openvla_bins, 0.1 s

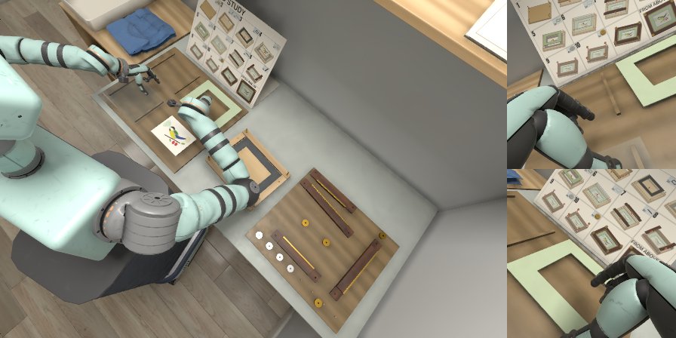R -199 -223 907, -34 18 92, 52 -79 34, 45, tips 13 0 104, 13 79 105, 5 36 63. L -396 -320 927, 18 50 84, -52 78 -35, 37, tips 13 -6 105, 13 -75 108, 5 -36 62. Base. Camera 871, 8 -35 -93

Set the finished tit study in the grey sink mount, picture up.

112 121 129 127 126 125 140 128 128 128 128 128 128 128 128 128 126 126 128 128 128 128 6 128 139 128 128 118 127 128 128 129 128 128 128
